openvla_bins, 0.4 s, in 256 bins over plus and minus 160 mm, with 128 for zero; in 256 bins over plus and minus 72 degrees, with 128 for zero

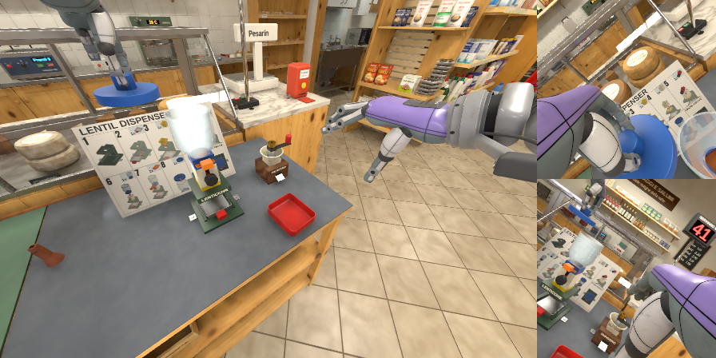R 148 -51 331, -31 43 85, -57 -80 19, 96, tips 15 -12 123, 21 106 124, 4 106 125, -13 107 122. L -284 -198 347, -2 75 66, 48 58 -65, 27, tips 15 -25 124, 23 -68 125, 5 -67 125, -10 -43 56. Base. Head 0 41. Camera 497, 0 -75 -66

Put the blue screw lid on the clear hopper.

128 128 128 128 128 128 255 128 128 128 128 128 128 128 128 128 128 128 128 191 128 148 128 123 121 33 128 128 128 129 129 128 128 128 128 128 128 128 128 128 128 128 128
